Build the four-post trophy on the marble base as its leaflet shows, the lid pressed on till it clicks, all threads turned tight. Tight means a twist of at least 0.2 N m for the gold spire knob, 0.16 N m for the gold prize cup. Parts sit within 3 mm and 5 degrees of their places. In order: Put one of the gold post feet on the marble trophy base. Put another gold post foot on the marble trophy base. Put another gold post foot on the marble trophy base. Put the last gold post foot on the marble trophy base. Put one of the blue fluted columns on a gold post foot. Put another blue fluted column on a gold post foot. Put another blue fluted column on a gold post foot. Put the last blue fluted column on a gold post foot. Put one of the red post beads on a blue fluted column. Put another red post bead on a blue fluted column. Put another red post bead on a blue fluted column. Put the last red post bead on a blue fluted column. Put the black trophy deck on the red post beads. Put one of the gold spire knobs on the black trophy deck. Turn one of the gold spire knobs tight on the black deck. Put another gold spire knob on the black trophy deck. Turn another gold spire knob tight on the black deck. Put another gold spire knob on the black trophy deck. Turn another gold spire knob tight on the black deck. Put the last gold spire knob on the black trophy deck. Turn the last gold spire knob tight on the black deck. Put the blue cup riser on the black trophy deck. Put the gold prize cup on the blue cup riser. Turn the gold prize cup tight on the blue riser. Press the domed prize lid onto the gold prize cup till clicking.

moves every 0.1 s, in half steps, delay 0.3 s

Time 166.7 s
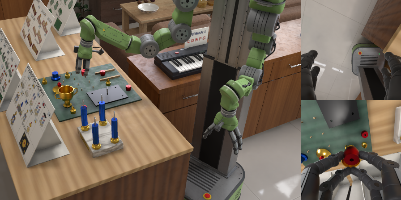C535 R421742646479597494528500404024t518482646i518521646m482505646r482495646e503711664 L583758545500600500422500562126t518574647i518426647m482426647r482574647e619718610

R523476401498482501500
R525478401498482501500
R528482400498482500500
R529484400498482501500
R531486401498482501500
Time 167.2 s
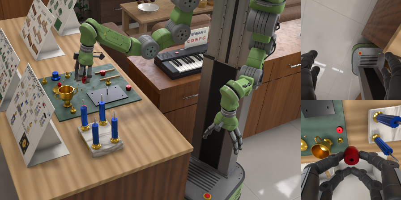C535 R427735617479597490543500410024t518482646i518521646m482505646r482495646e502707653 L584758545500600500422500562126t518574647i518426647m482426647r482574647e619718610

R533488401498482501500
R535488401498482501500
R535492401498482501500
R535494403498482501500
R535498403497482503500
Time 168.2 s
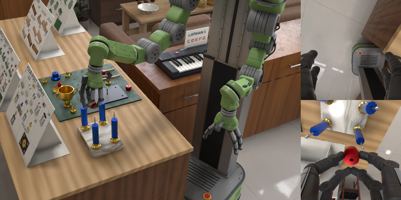C535 R444732563482597483570500429024t518482646i518521646m482505646r482495646e503698628 L584758545500600500422500562126t518574647i518426647m482426647r482574647e619718610

hold
hold
hold
hold
R501498504
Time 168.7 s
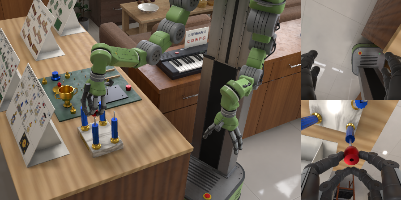C535 R445735559482596481572499430024t518482646i518521646m482505646r482495646e503700627 L584758545500600500422500562126t518574647i518426647m482426647r482574647e619718611

hold
hold
hold
R501500502
R501504502
R501508502
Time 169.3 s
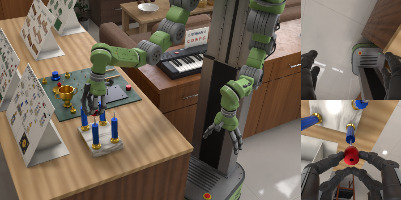C535 R445735559482596480572499430024t518482646i518521646m482505646r482495646e504700628 L584758545500600500422500562126t518574647i518426647m482426647r482574647e619718610

R501510502
R501510502
R501508502
R501508502
R501510502
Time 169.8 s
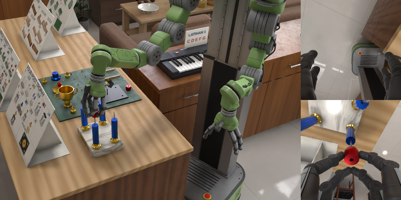C535 R445738559482596481572499430024t518482646i518521646m482505646r482495646e504701628 L584758545500600500422500562126t518574647i518426647m482426647r482574647e619718610

hold
R501502502
hold
hold
hold
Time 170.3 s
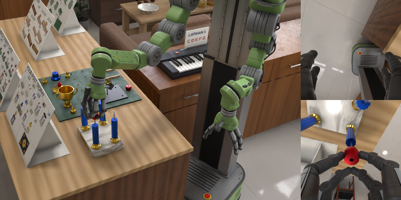C535 R445740559482596480572499430024t518482646i518521646m482505646r482495646e504702628 L584758545500600500422500562126t518574647i518426647m482426647r482574647e619718610

R502518500
R502534500
R500536502
R501528502
R501520502
R501516502500500500500t500509497i500485495m500485493r500515493
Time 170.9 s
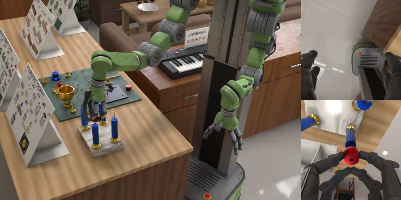C535 R445745559482597481572499430024t518482646i518521646m482505646r482495646e505704629 L584758545500600500422500562126t518574647i518426647m482426647r482574647e619718610

Rt500503499i500495499m500495498r500505498
Rt500499500i500501500m500501500r500499500
Rt500499500i500501500m500501500r500499500
Rt500498500i500502500m500502500r500498500
Rt500498500i500502500r500498500
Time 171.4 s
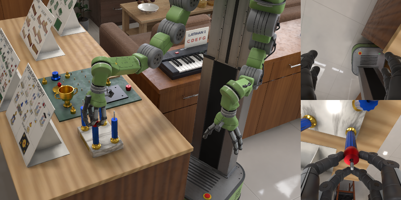C535 R445750559482597481572499430025t518481646i518522646m482506647r482494647e505705629 L584758545500600500422500562126t518574647i518426647m482426647r482574647e619718610

Rt500494500i500506500m500507500r500493500
Rt500489500i500511500m500518500r500482500
Rt500488500i500512500m500522500r500478500
Rt500493500i500508500m500518500
Rt500499501i500502501
Rt500502501i500498501
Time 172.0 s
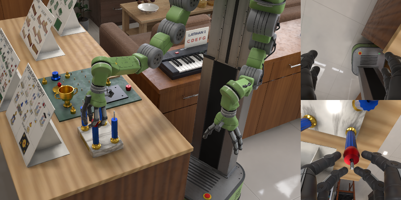C535 R445750559482597481572499430048t518469646i518533646m482521647r482478647e505705629 L584758545500600500422500562126t518574647i518426647m482426647r482574647e619718610

Rt500502500i500496500
Ri500496500
hold
hold
R508470508
